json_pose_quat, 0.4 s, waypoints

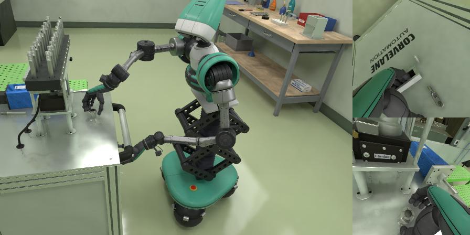R 647 155 375, 19 27 -94, 81 -58 0, 54, tips 15 13 124, 21 81 125, 4 82 125, -12 82 122, -27 84 109. L 547 220 157, 97 1 23, -23 0 97, 80, tips 15 0 125, 21 -96 125, 4 -95 125, -13 -96 121, -28 -95 107. Camera 602 1276 1041, -26 -81 -53, -96 26 8
{"right": {"position": [0.647, 0.155, 0.375], "rotation": [0.079, -0.877, -0.449, -0.151], "gripper": 0.054, "thumb": [0.015, 0.013, 0.124], "index": [0.021, 0.081, 0.125], "middle": [0.004, 0.082, 0.125], "ring": [-0.012, 0.082, 0.122], "little": [-0.027, 0.084, 0.109]}, "left": {"position": [0.547, 0.220, 0.157], "rotation": [0.550, 0.435, 0.442, 0.558], "gripper": 0.080, "thumb": [0.015, 0.000, 0.125], "index": [0.021, -0.096, 0.125], "middle": [0.004, -0.095, 0.125], "ring": [-0.013, -0.096, 0.121], "little": [-0.028, -0.095, 0.107]}}

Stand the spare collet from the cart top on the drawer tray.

{"right": {"position": [0.648, 0.157, 0.369], "rotation": [0.079, -0.877, -0.449, -0.152]}, "left": {"position": [0.554, 0.220, 0.163], "rotation": [0.552, 0.435, 0.441, 0.559], "gripper": 0.066, "thumb": [0.015, -0.001, 0.125], "index": [0.021, -0.091, 0.126], "middle": [0.004, -0.092, 0.126], "ring": [-0.012, -0.094, 0.122], "little": [-0.027, -0.094, 0.107]}}
